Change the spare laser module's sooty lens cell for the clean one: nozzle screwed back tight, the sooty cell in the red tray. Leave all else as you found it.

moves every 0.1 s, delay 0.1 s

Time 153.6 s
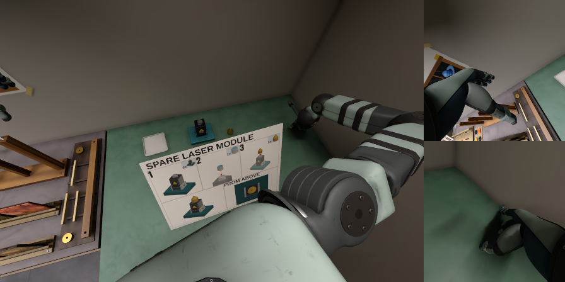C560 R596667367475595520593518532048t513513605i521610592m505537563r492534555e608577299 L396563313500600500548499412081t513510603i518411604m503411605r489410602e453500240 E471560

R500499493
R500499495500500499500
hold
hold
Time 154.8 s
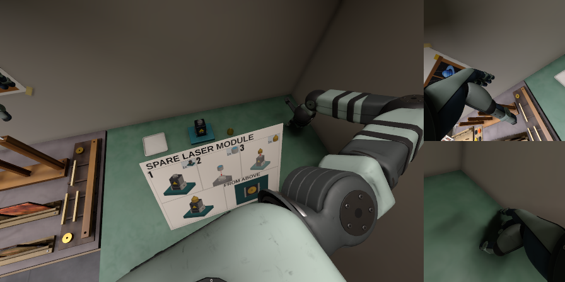C560 R595667373476595520593517532048t513513605i521610592m505537563r492534555e602570310 L396564313500600499548499412081t513510603i518411604m503411605r489410602e453500239 E471560

R507498500
R504498496
R502499494
R501499494
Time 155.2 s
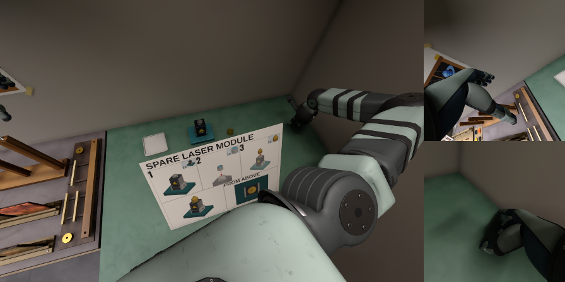C560 R597667373476595520593517532048t513513605i521610592m505537563r492534555e603571308 L396563313500600500548500412081t513510603i518411604m503411605r489410602e453500240 E471560

R501499495
R501498495
R501498495
R501498494
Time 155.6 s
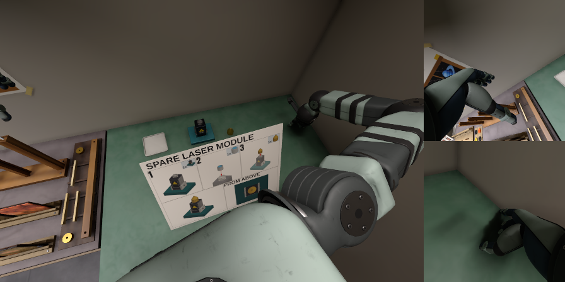C560 R597667371476595520593517532048t513513605i521610592m505537563r492534555e605573305 L396563313500600500548499412081t513510603i518411604m503411605r489410602e453500240 E471560

R501499494
R501499494
R501498495
R501498494
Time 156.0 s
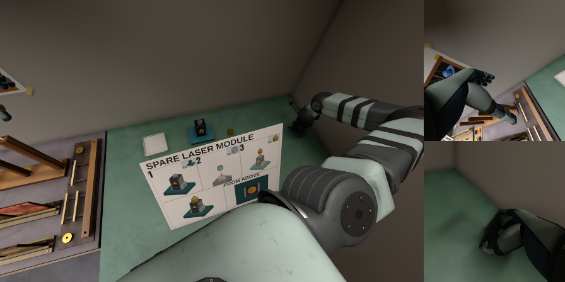C560 R598667370476595520593517532048t513513605i521610592m505537563r492534555e606575302 L396563313500600500548499412081t513510603i518411604m503411605r489410602e453500240 E471560

R501499494
R501499494
R501498494
R501498494
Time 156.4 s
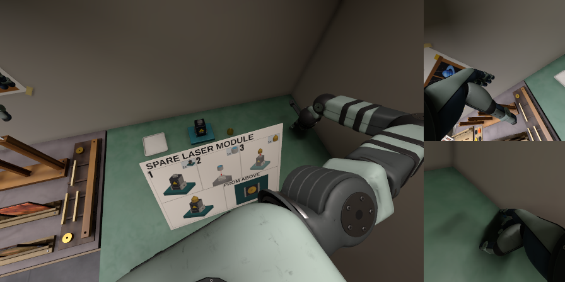C560 R598667368476595520593517532048t513513605i521610592m505537563r492534555e608578299 L396563313500600500548499412081t513510603i518411604m503411605r489410602e453500240 E471560

R501499494
R501499494e501501497
R501499494e502499497
R501499495
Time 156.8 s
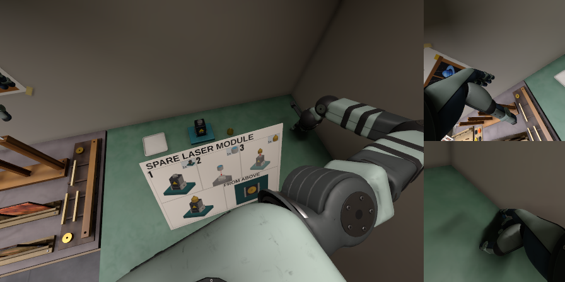C560 R599667366476595520593517532048t513513605i521610592m505537563r492534555e609578297 L396563313500600500548499412081t513510603i518411604m503411605r489410602e453500240 E471560

R501499496
R500499497
hold
R500499498
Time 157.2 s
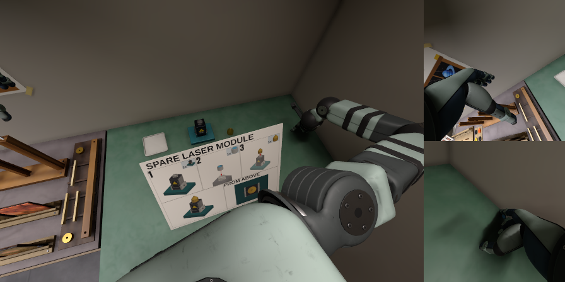C560 R599667365476595520593517532048t513513605i521610592m505537563r492534555e609579296 L396563313500600500548499412081t513510603i518411604m503411605r489410602e453500240 E471560

hold
hold
R500498497
R499498495
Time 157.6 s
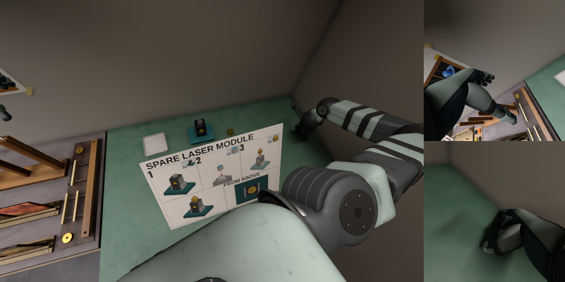C560 R599667364476595520593517532048t513513605i521610592m505537563r492534555e609579296 L396563313500600500548499412081t513510603i518411604m503411605r489410602e453500240 E471560

R499499493
R500499492
R500499491
R500498491
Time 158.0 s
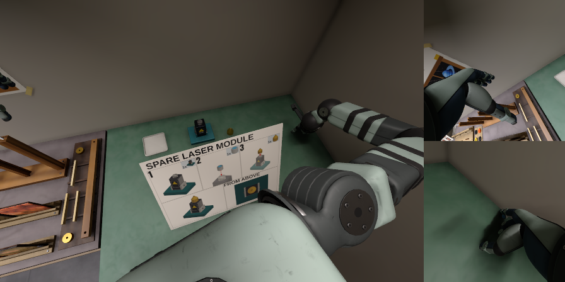C560 R599667362476595520593517532048t513513605i521610592m505537563r492534555e611581292 L396563313500600500548499412081t513510603i518411604m503411605r489410602e453500240 E471560

R500498491
R500499491
R499500491
R499499492
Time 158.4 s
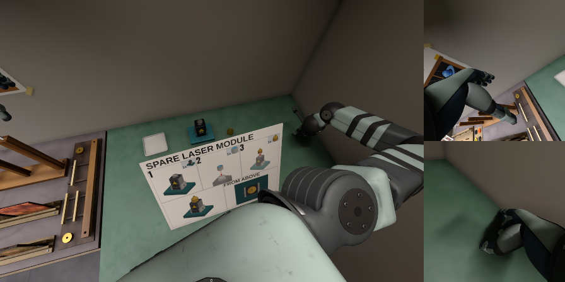C560 R599667358476595520593517532048t513513605i521610592m505537563r492534555e612582288 L396563313500600500548499412081t513510603i518411604m503411605r489410602e453500240 E471560

R500499492
R499499492
R499499493
R500499494
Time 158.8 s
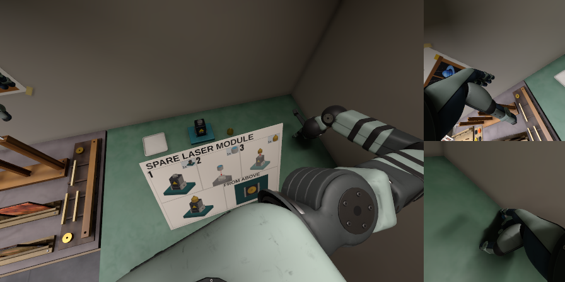C560 R598667356476595520593517532048t513513605i521610592m505537563r492534555e612583286 L396563314500600500548499412081t513510603i518411604m503411605r489410602e453500240 E471560

R500499496
R499499497
hold
hold
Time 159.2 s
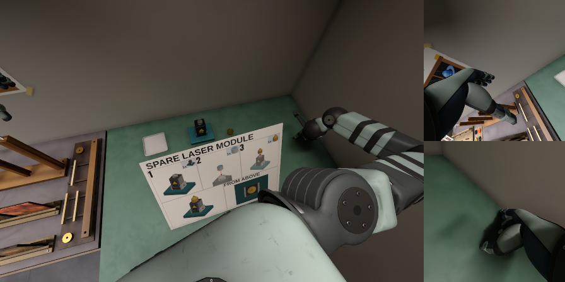C560 R598667354476595520593517532048t513513605i521610592m505537563r492534555e613583285 L396563314500600500548499412081t513510603i518411604m503411605r489410602e453500240 E471560

hold
hold
R500487499499498499500t500503500i492476513
R501477500497495498500i492472513
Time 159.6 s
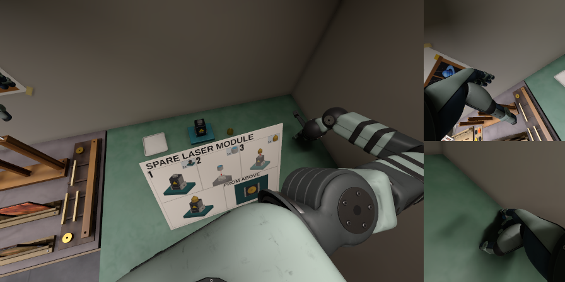C560 R599666354476595520593517532047t513513605i521610592m505537563r492534555e613583284 L396563314500600500548499412081t513510603i518411604m503411605r489410602e453500240 E471560

R502479500494491496500t500503500i494473510
R502486501492488494500i498485503
R502490502491486493500i499490501
R502493502490485492500i500490500
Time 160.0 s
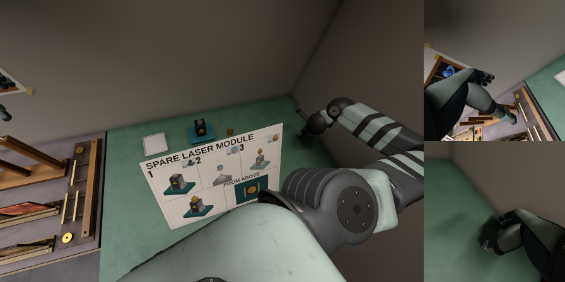C560 R600659355480598507589515544029t513516605i513579605m505537563r492534555e612580287 L396563314500600500548500412081t513510603i518411604m503411605r489410602e453500240 E471560

R502494502491486492500i500489500
R502495502492486492500i500490500
R502496501492486491500i500499500
R502497501492486490500t500506499i500496500m500500499r500500499
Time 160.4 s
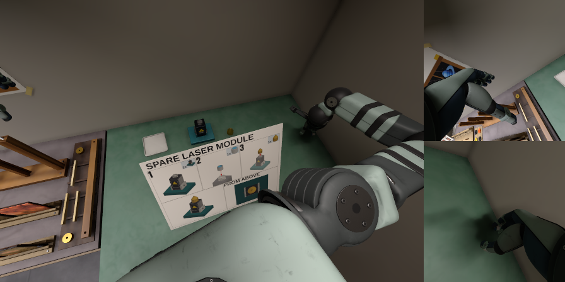C560 R601657355492599491579512560023t512517605i513567606m505537563r492534555e611577293 L396563313500600500548499412081t513510603i518411604m503411605r489410602e453500240 E471560

R502498501493486490500t501500500i500498500r500500501
R502499501493486490500t500499500i500495500r500500501
R502499501494486490500t500502500i500496500r499500500
R501499500494486490500t500499500m500500501r500500499
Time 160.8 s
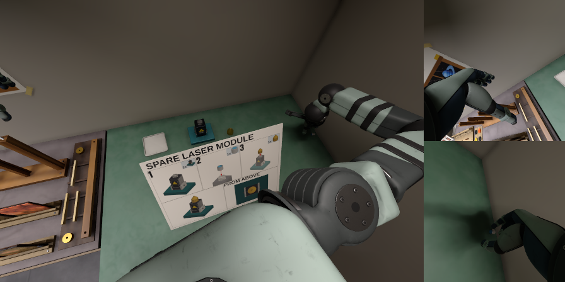C560 R603656356510597480566508575020t513518604i513564606m505537562r492534556e609575297 L396563313500600500548499412081t513510603i518411604m503411605r489410602e453500240 E471560

R501499500495486490500i500499500
R502500500495486489500
R502501500496487489500r500500501
R502501500497487489500t500499500
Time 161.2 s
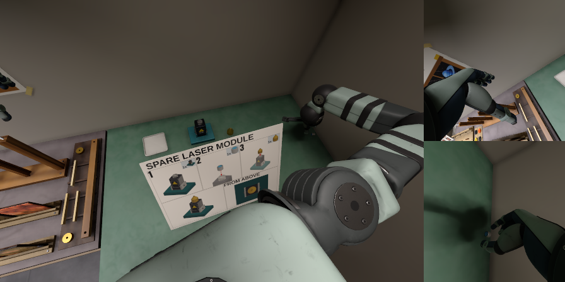C560 R604656357530593477550506586020t513517604i513562606m505536563r492534555e607574300 L396563313500600500548500412081t513510603i518411604m503411605r489410602e453500240 E471560

R502501500497486489500
R503502500497486489500
R503503499498487489500
R503503499498486489500
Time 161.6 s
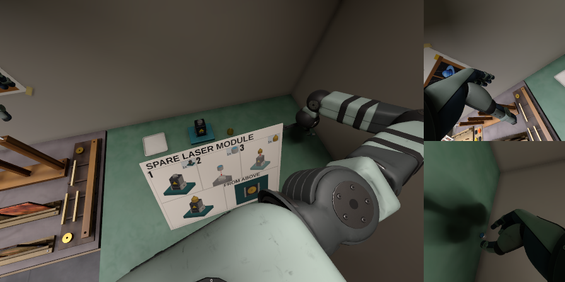C560 R606657357549585480532503595020t513517604i513562606m505536563r492534556e607574301 L396563313500600500548499412081t513510603i518411604m503411605r489410602e453500240 E471560

R503504500499486489500
R504505499499486490500
R504505499500487491500
R504505499500489492500
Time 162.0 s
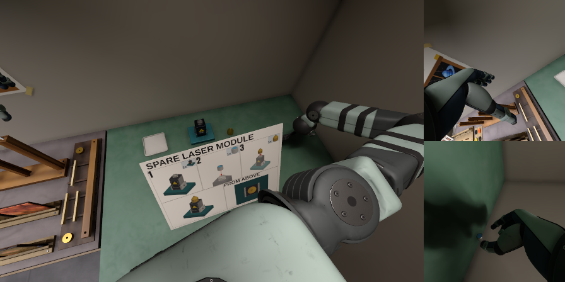C560 R609659358565576490513502599020t513517604i513562606m505536563r492534556e609575297 L396563313500600499548499412081t513510603i518411604m503411605r489410602e453500240 E471560

R502502499500494495500
R500500499
hold
hold
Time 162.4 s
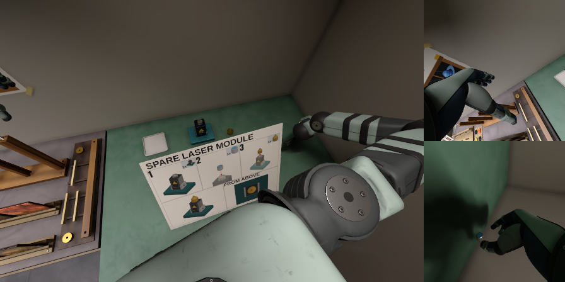C560 R609660358570571495505501600020t513517604i513562606m505536563r492534556e610575296 L396563314500600500548499412081t513510603i518411604m503411605r489410602e453500240 E471560

hold
hold
R505503498t500501500i500498500
R509508498t500506499i500494499m500500499r500500499
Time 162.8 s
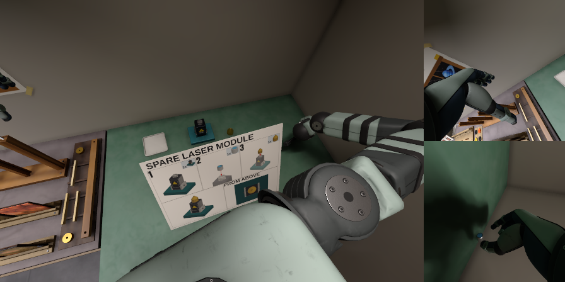C560 R610661358570572495505501600020t513517604i513562606m505536563r492534556e610575296 L396563313500600500548499412081t513510603i518411604m503411605r489410602e453500240 E471560

R509510498t500501500i500498500m501500500
R507509498t500502500i500497500m500500499
R506507498t500499500i500501500m500500501
R504505498
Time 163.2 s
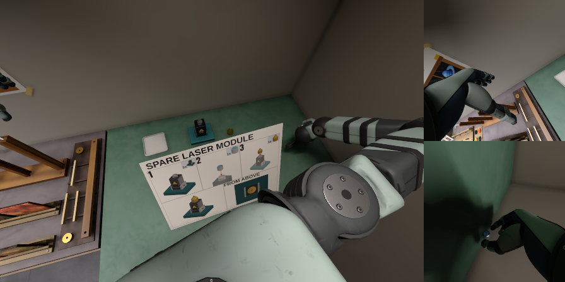C560 R614665358570571495505501600016t513519604i513559605m505536562r492534555e609574297 L396563313500600500548499412081t513510603i518411604m503411605r489410602e453500240 E471560

hold
hold
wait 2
R500500499
hold
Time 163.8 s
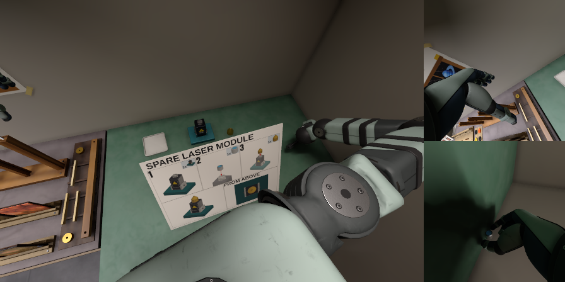C560 R614666358570572496505501600017t513519604i513560605m505536563r492534555e609574297 L396563313500600500548499412081t513510603i518411604m503411605r489410602e453500240 E471560

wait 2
Rt500502500i500497500
Rt500504500i500496500
Ri500496500
Rt500503500i500496500
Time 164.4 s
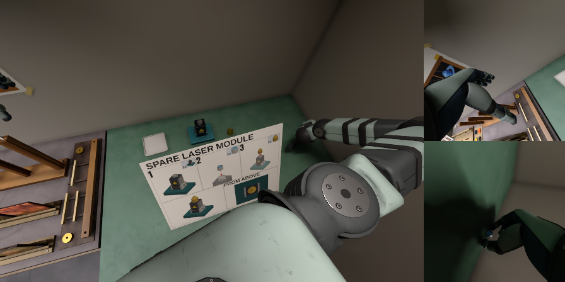C560 R614666358570572496505501600013t513521604i513557605m505536563r492534555e609575297 L396563313500600500548499412081t513510603i518411604m503411605r489410602e453500240 E471560

Rt500503500i500496500
Ri500496500
Rt500503500i500495500
Rt500503500i500495500
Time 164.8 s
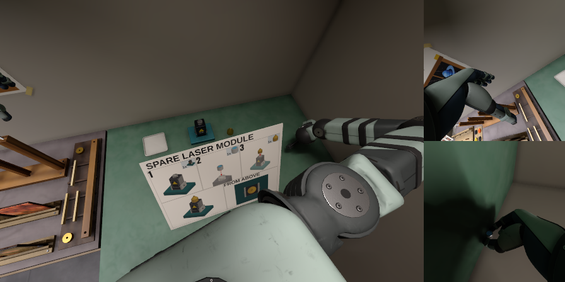C560 R614666358570572496505501600008t513524604i513553605m505536563r492534555e609574297 L396563313500600500548499412081t513510603i518411604m503411605r489410602e453500240 E471560

Rt500503500i501495500
Rt500501500i500497499m500500499
Rt500506498i501493497m500500498r500500499
R500500498t501510497i502490496m500500497r500500497
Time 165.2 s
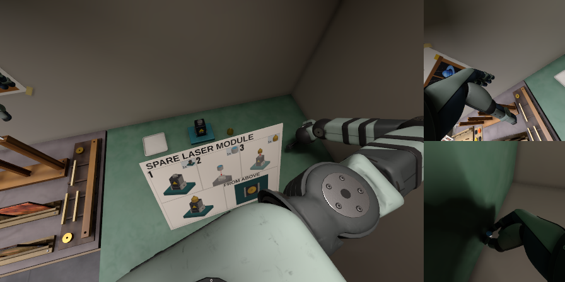C560 R614666358570572496505501600006t513525604i513550606m505536563r492534555e609575297 L396563313500600500548499412081t513510603i518411604m503411605r489410602e453500240 E471560

Rt501511497
R500499499t501511497i501490497m500500497
R500499499500499500500i501490497r500500498
Rm500500497r500500498
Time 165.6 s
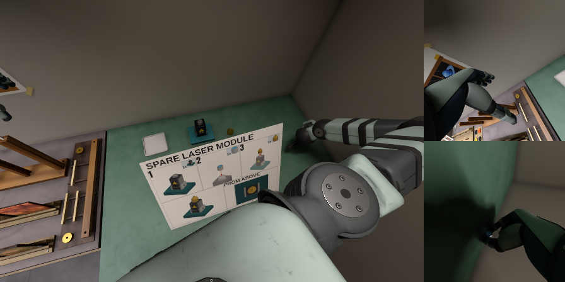C560 R614666358570572496505501600005t513526604i513549605m505537559r492534552e609574297 L396563314500600500548500412081t513510603i518411604m503411605r489410602e453500240 E471560

Rr500500498
hold
Rm500500497r500500498
R499496499
R497493499
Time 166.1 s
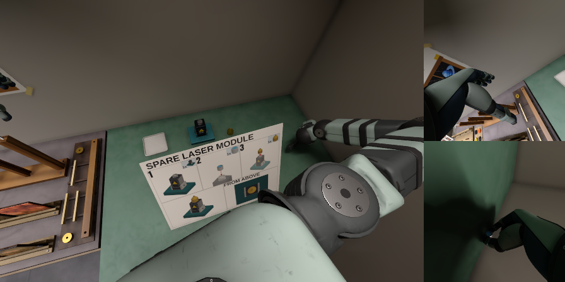C560 R615666358570572496504501600005t513526604i513549605m505537556r492534549e609574297 L396563313500600500548499412081t513510603i518411604m503411605r489410602e453500240 E471560

R494490499m500500498r500501499
R492489499
R492489499
R494492499
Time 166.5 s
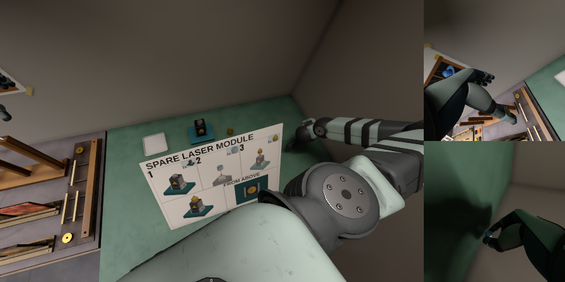C560 R612663358570572496504501600005t513526604i513549605m505537553r492535548e610575295 L396563313500600500548499412081t513510603i518411604m503411605r489410602e453500240 E471560

Rm500501499r500501499
hold
hold
hold
hold
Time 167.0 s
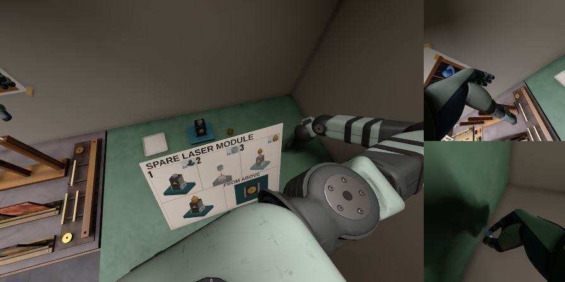C560 R611661358570572496504501600005t513526604i513549605m505538552r492536547e610575294 L396563313500600500548499412081t513510603i518411604m503411605r489410602e453500240 E471560

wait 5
R499500499
hold
R500499499
hold
R499498499500500501500
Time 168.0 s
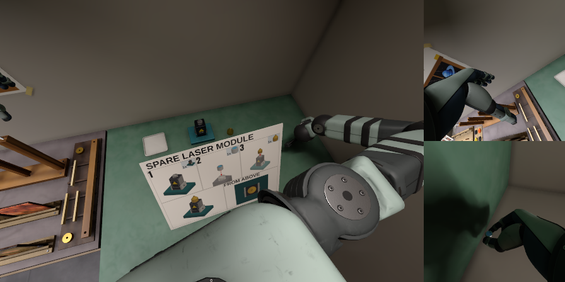C560 R611662358570572496504501600005t513526604i513549605m505538552r492536547e610575295 L396563313500600500548499412081t513510603i518411604m503411605r489410602e453500240 E471560

R491494501500498505500
R483489503501496509500
R479488504501494513500
R478489506500493515500
